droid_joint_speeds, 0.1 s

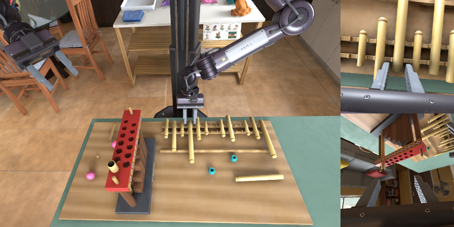R joints 97 54 -109 93 -31 30 67, 583 -120 369, 20 74 -64, -97 26 0, 64. L joints 19 47 -74 103 -21 -62 -64, 352 178 33, 33 12 -94, 35 -94 0, 30. Torso joints 910. Base. Camera 831 310 662, -59 -28 -76, -37 93 -5

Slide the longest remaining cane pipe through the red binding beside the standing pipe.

[0.00, -0.01, 0.00, -0.01, 0.00, 0.00, 0.00, 0.42, -0.01, -0.03, 0.01, -0.03, -0.01, 0.00, 0.00, 1.00, 0.000, 0.000, 0.000, 0.00]
